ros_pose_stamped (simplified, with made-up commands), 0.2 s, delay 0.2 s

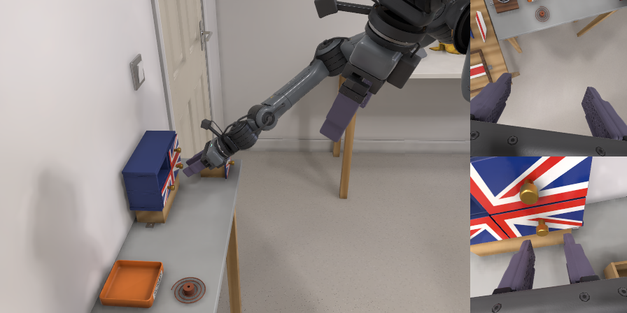R 615 -589 92, 72 -41 -56, -49 -87 0, 40. L 550 67 545, 15 -34 -93, -83 -55 7, 94. Base. Camera 904 517 819, -32 -79 -52, -92 40 -5
right_pose: {position: {x: 0.6150, y: -0.5895, z: 0.0925}, orientation: {x: 0.854, y: -0.226, z: 0.453, w: 0.118}}
right_gripper: {position: 0.0397}
left_pose: {position: {x: 0.5504, y: 0.0673, z: 0.5450}, orientation: {x: 0.868, y: -0.459, z: 0.151, w: 0.118}}
left_gripper: {position: 0.0940}
base: {forward: 0.0000, left: 0.0000, turn_left: 0.000}

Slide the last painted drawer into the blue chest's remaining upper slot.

right_pose: {position: {x: 0.5224, y: -0.6073, z: 0.0877}, orientation: {x: 0.856, y: -0.227, z: 0.449, w: 0.117}}
left_pose: {position: {x: 0.5503, y: 0.0672, z: 0.5450}, orientation: {x: 0.868, y: -0.459, z: 0.151, w: 0.118}}
base: {forward: 0.0000, left: 0.0001, turn_left: 0.000}
